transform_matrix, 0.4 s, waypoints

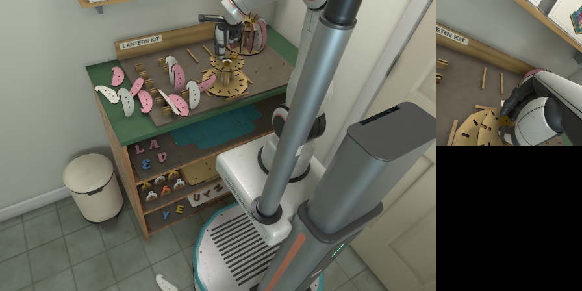R 594 -65 1009, 0 1 -100, 91 -42 0, 17, tips 21 48 177, 34 85 178, 9 87 178, -14 57 94, -30 56 85. Base. Camera -336 526 1699, 55 -37 -75, -49 -87 7
matrix: 0.421 0.907 0.000 0.594 0.907 -0.421 0.009 -0.065 0.008 -0.004 -1.000 1.009; gripper: 0.017; thumb: 0.021 0.048 0.177; index: 0.034 0.085 0.178; middle: 0.009 0.087 0.178; ring: -0.014 0.057 0.094; little: -0.030 0.056 0.085
base: 0.000 0.000 0.000

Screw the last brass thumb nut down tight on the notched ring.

matrix: 0.791 0.612 0.001 0.595 0.612 -0.791 0.003 -0.065 0.002 -0.002 -1.000 1.009; gripper: 0.000; thumb: 0.022 0.059 0.174; index: 0.033 0.080 0.176; middle: 0.009 0.082 0.176; ring: -0.014 0.057 0.088; little: -0.029 0.057 0.079
